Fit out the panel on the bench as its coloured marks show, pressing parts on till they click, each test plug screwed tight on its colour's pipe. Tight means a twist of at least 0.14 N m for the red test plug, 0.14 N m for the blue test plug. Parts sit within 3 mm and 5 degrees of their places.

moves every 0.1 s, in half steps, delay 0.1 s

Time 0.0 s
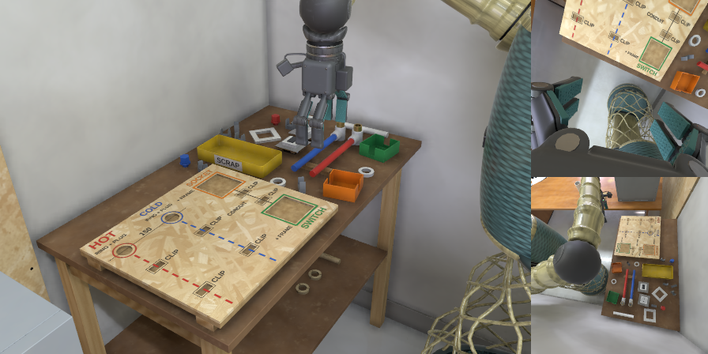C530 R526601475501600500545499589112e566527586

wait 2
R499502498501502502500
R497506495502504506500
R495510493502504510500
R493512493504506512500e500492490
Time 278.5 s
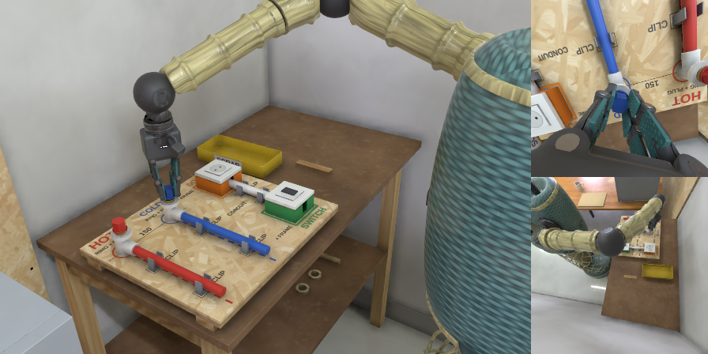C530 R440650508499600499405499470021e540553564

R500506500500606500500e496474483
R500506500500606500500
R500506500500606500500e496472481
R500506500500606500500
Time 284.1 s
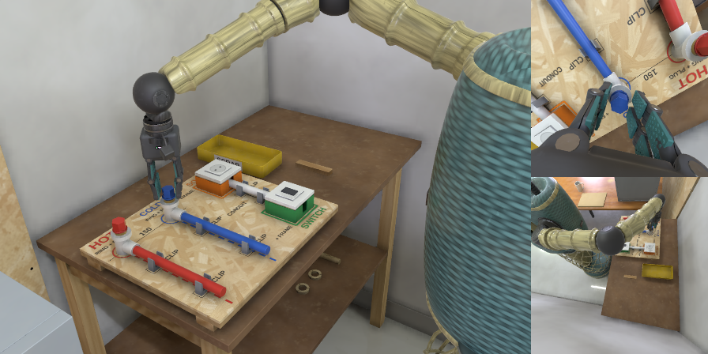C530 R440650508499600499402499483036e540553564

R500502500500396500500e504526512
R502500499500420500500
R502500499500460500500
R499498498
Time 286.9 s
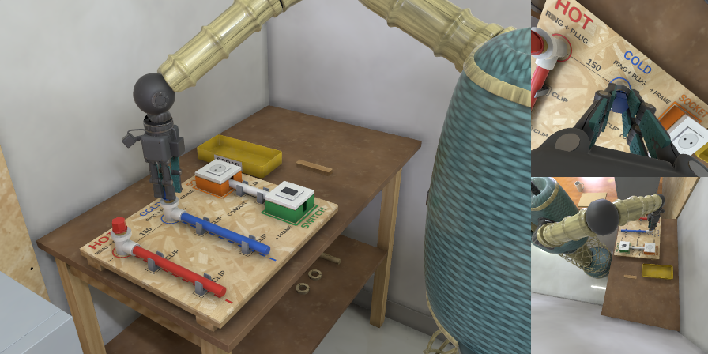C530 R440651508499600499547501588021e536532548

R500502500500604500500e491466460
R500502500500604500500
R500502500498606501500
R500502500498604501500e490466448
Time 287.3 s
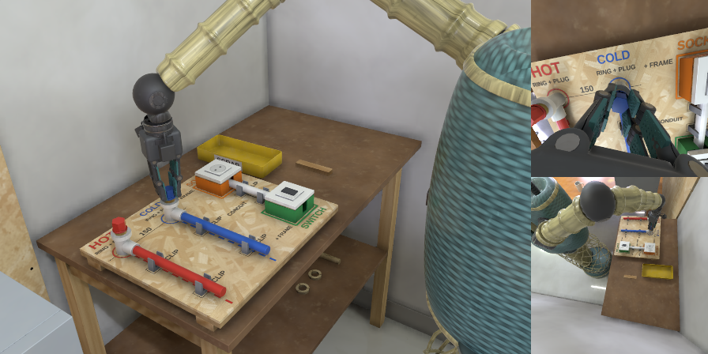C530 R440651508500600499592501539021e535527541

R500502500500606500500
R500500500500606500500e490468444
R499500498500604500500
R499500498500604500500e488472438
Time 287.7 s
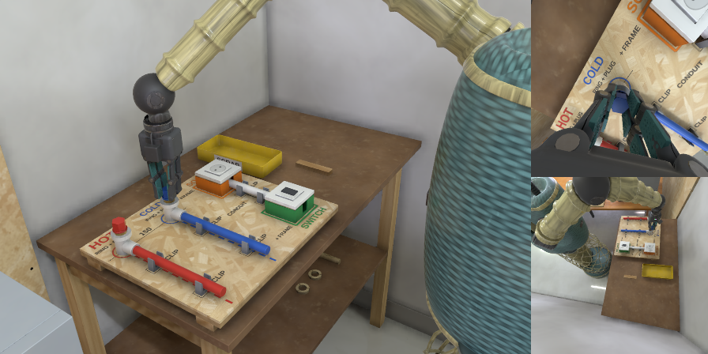C530 R440651508500600499592500462021e533519529

R499500498500604500500
R499500498500580500500
R499500498500538500500
hold
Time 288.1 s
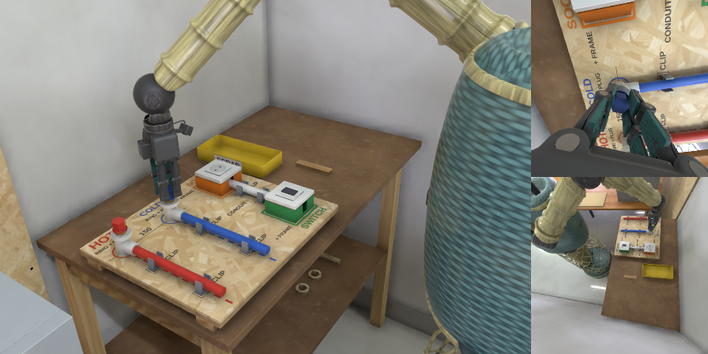C530 R440651508500600499542499409021e530514515

hold
R499500498500500500515
hold
hold
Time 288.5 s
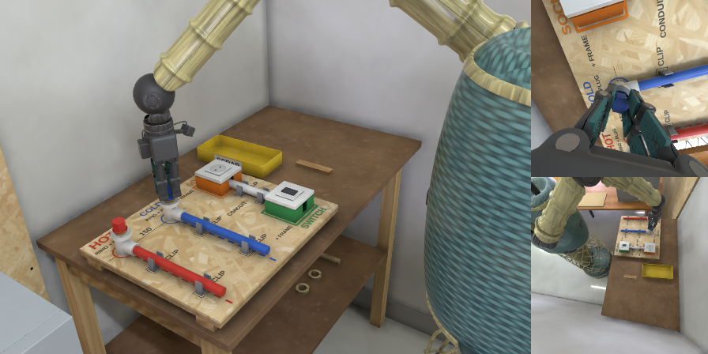C530 R440651508500600499540499408031e530514514

hold
R501498502500496500500
R500496500500484500500e507502517
R500494500500466500500
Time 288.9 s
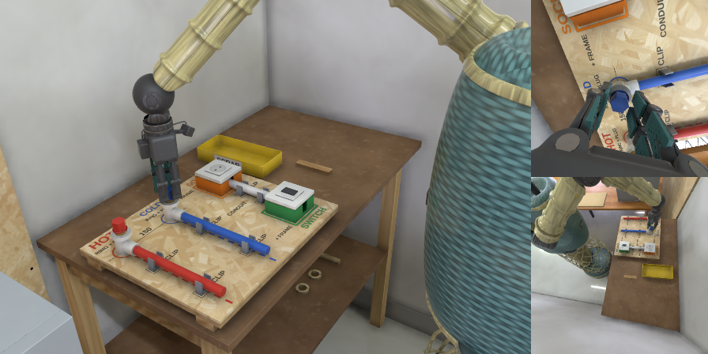C530 R440651508500600499541499409036e530514514

R501498502500436500500e511514546
R500500500500410500500
R500500500500398500500e512528565
R500500500500396500500
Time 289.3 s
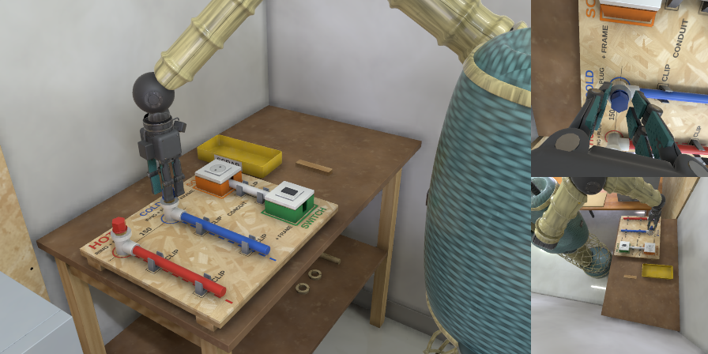C530 R440650508500600499577499436036e532516523

R501500502500396500500e512534562
R502502499500396500500
R500502500500396500500e512538558
R500502500500396500500
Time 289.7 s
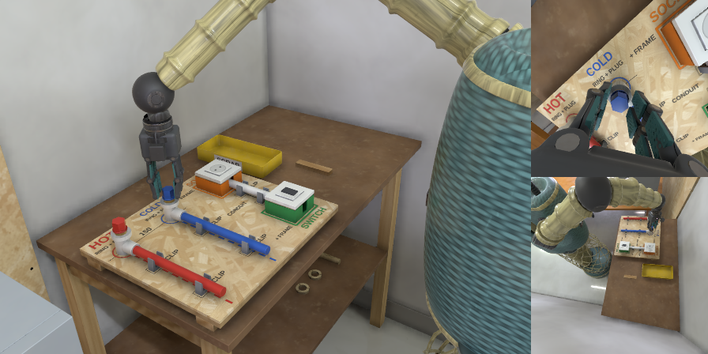C530 R440650508500600499598500519036e535525539

R500500500500396500500e509540550
R502500499500396500500
R502500499500396500500e507538541
R500500500500396500500
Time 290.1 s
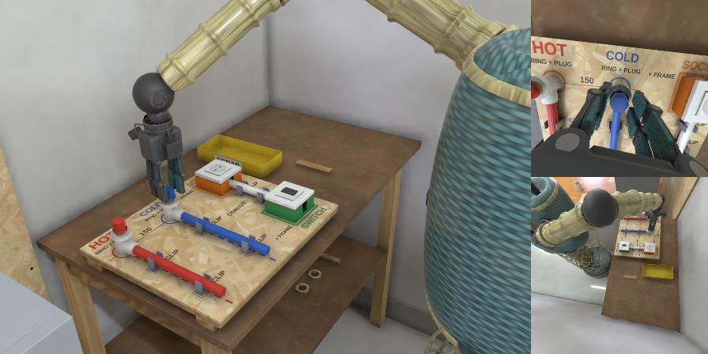C530 R440650508500600499556501583036e537534549

R499502498500396500500e505540535
R499500498500396500500
R500502500500396500500e506538530
R500500500500396500500
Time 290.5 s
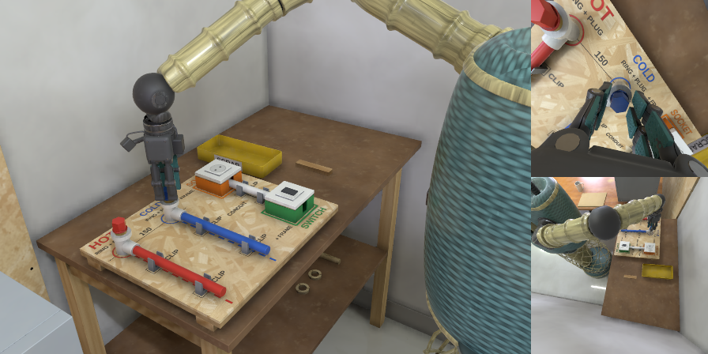C530 R440650508499600499482501598036e538542556

R502502499500394500500e506536525
R502500499500396500500
R502500499500398500500e503534522
R499500498500398500500
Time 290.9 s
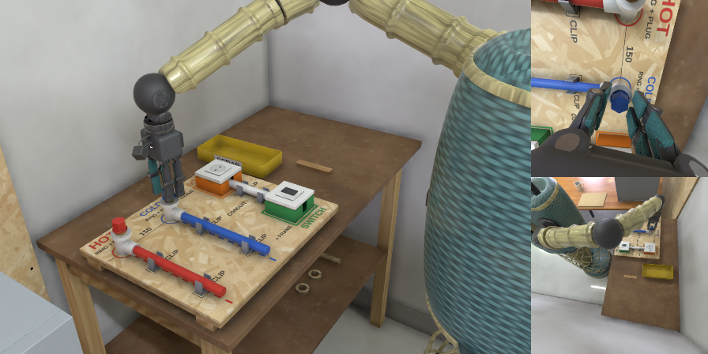C530 R440650508499600499417500556036e539549561

R500502500500396500500e503532518
R500500500500394500500
R499500498500396500500e503530515
R500500497500396500500
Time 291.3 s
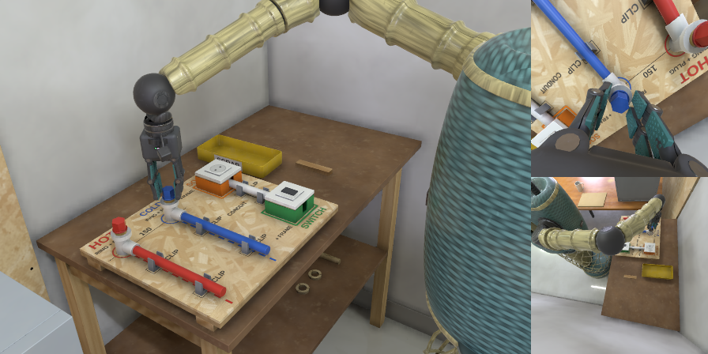C530 R440650508499600499402499482036e540555565

R502502499500396500500e506528515
R500498500500402500500
R500500500500438500500
hold
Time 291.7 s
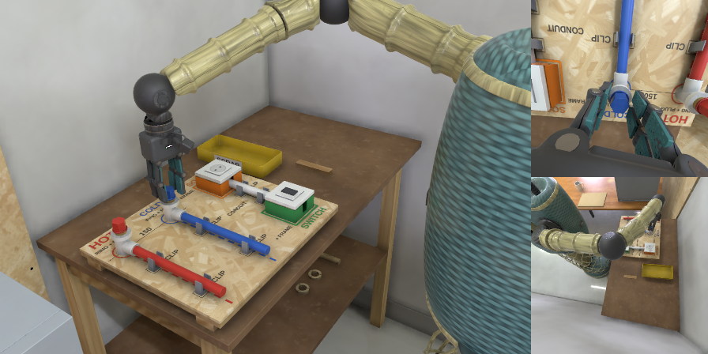C530 R440650508499600499438499421036e540559567

hold
R500500500500500500478
R500500500
hold
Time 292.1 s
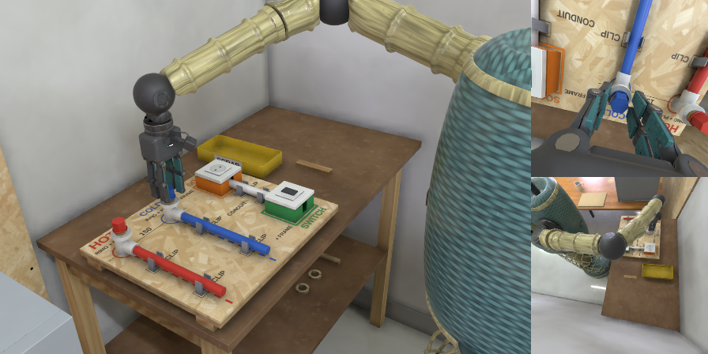C530 R440650508499600499442499419033e540559567

hold
R500500500500504500500
R500502500500516500500e501504502
R500506500500534500500
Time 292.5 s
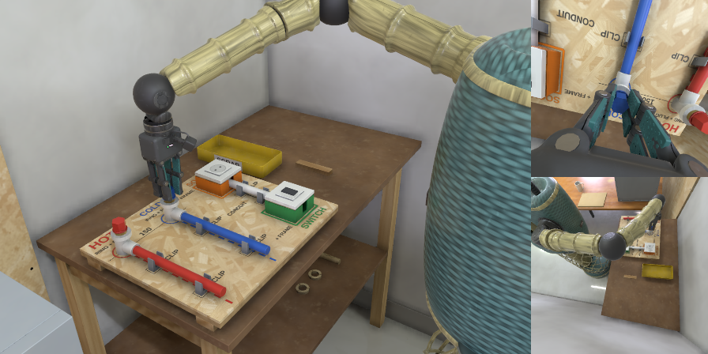C530 R440650508499600499441499420022e540559567

R500506500500566500490e499490496
R500506500500592500500
R500506500500604500500e498478490
R500506500500608500500
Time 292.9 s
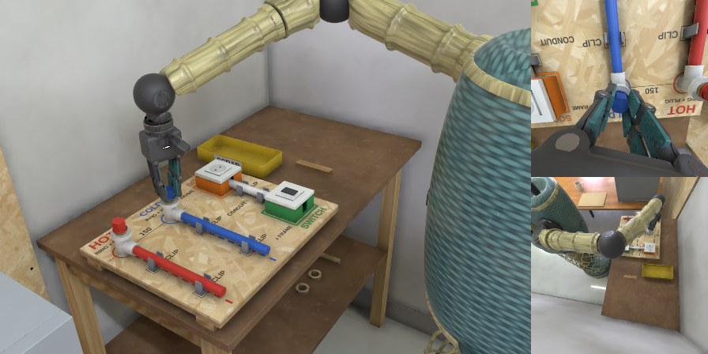C530 R440651508499600499408499462021e540555565

R500506500500608500500e495476486
R500506500500608500500
R500506500500608500500e496474483
R500506500500606500500
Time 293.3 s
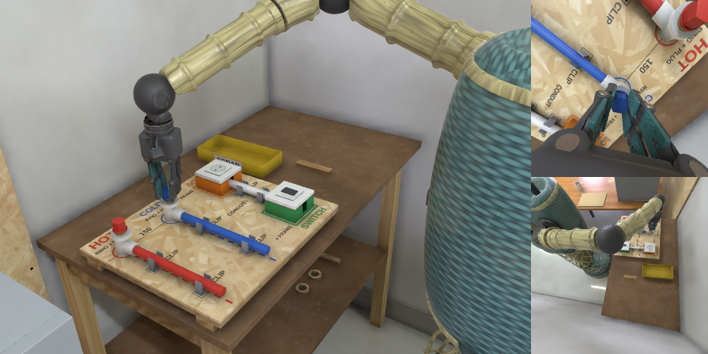C530 R440651508499600499405500531021e539551562

R500504500500606500500e496472481
R500504500500608500500
R500504500500608500500e493468476
R500504500500608500500
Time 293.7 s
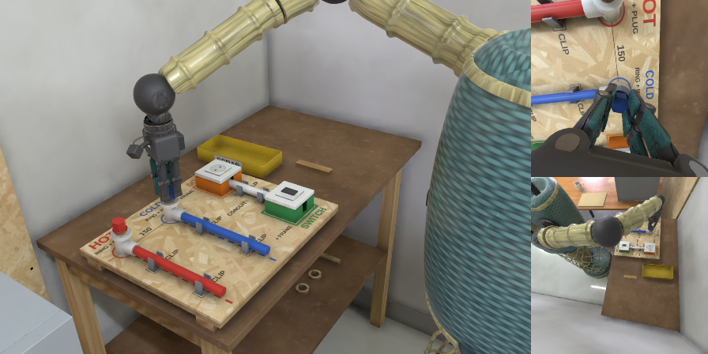C530 R440651508499600499456501590021e538544558

R500504500500608500500e492468471
R500504500500606500500
R500502500500606500500e493466466
R500502500500606500500
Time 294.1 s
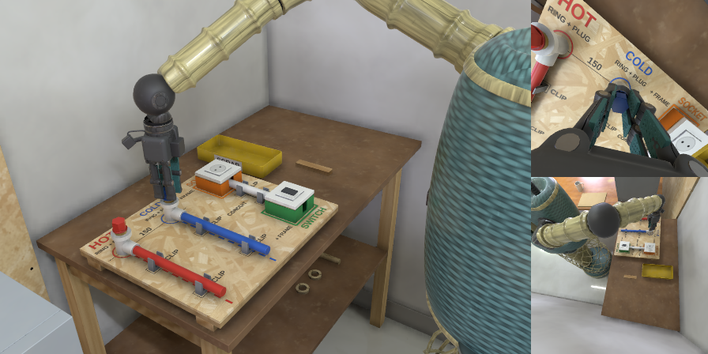C530 R440651508499600499533501594021e537536552

R500502500500606500500e492464461
R500502500500606500500
R500502500498606501500e492462454
R500502500500606500500
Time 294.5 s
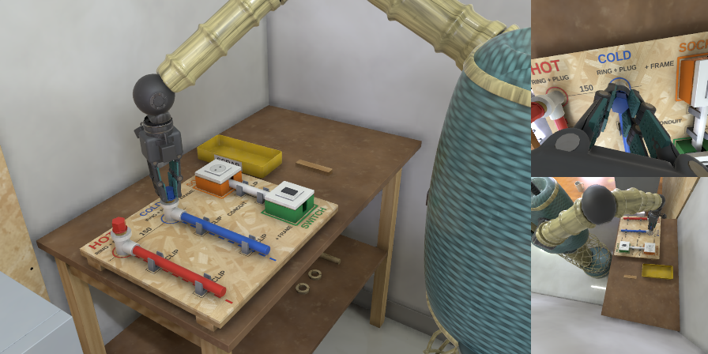C530 R440651508500600499591501542021e535528543

R500500500500606500500e489466446
R500500500500602500500
R500500500500582500500
R500500500500558500500e494482467
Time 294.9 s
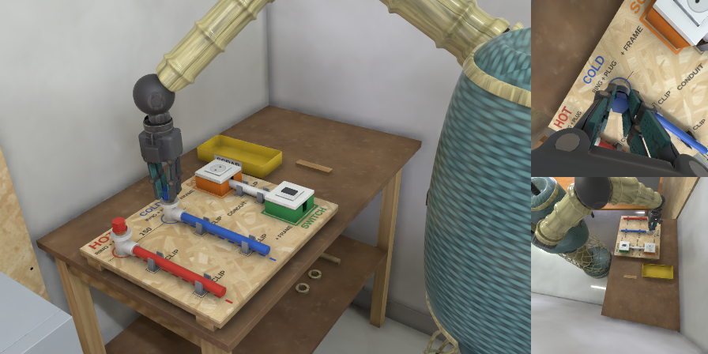C530 R440651508500600499594500465021e533521531

R500500500500540500500
R500500500500528500500
R500500500500520500500
R500500500500518500500
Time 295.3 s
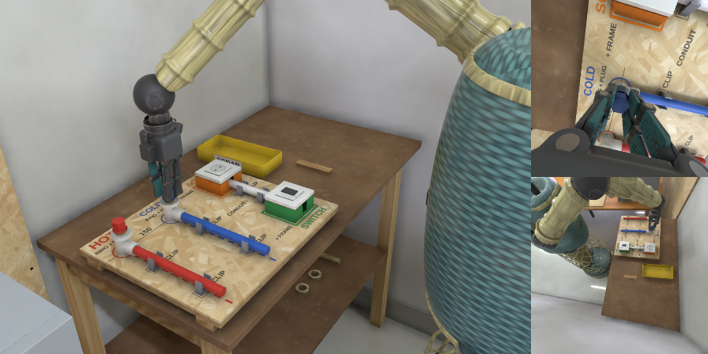C530 R440651508500600499578499437021e532518525

hold
hold
hold
R499500498500508500517
